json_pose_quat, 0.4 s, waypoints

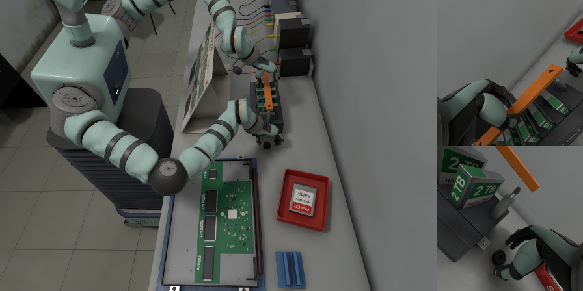R 614 -134 9, 0 1 -100, 100 2 0, 44, tips 13 11 105, 21 67 106, 5 68 105. L 616 33 126, 4 1 -100, -100 0 -4, 17, tips 13 -24 104, 19 -54 105, 5 -53 105. Base. Camera 532 -664 743, -10 58 -81, 99 4 -9
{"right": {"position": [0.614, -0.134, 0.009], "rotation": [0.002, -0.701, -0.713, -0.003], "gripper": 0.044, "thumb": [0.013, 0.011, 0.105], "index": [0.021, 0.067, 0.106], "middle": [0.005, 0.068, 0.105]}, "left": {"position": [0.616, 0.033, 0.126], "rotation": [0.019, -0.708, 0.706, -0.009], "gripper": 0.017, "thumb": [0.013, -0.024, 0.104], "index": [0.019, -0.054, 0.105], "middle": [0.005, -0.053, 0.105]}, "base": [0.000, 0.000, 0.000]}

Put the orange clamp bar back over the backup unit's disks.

{"left": {"position": [0.617, 0.034, 0.118], "rotation": [-0.009, -0.705, 0.709, 0.003], "gripper": 0.002, "thumb": [0.014, -0.035, 0.101], "index": [0.019, -0.049, 0.103], "middle": [0.005, -0.047, 0.103]}}
